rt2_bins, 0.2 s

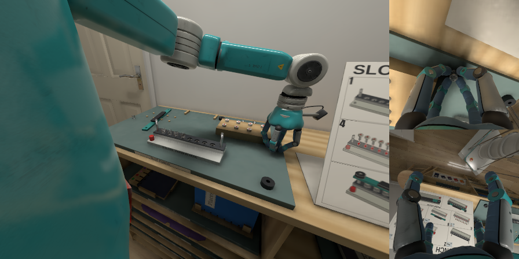R 384 -168 317, 0 0 -100, 0 100 0, 126, tips 0 -73 123, 72 0 123, 0 72 123, -72 0 123. L 520 201 34, 0 0 -100, 13 -99 0, 17, tips 0 15 123, 16 0 123, 0 -15 123, -13 0 123. Base. Head 55 28. Camera 129 75 268, 51 72 -47, 82 -57 0

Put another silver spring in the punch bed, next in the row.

0 128 128 128 128 128 128 0 128 128 128 128 128 128 128 128 128 128 128 128 128 128 128 128 128 128 237 128 125 128 126 128 128 128 131 128 130 128 128 128 128 128 128 128
